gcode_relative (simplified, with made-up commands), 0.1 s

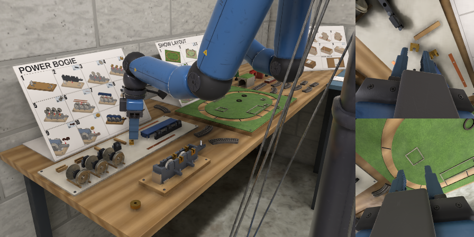R 305 -400 117, 0 0 -100, -64 -77 0, 40. L 499 -15 44, 7 4 -100, 50 -87 0, 29. Base. Camera 33 772 460, 34 -86 -37, -93 -37 0

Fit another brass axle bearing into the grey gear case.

T2 G91 G1 X0.0 Y-0.1 Z-3.2 A0.0 B0.0 C0.5 S28.6
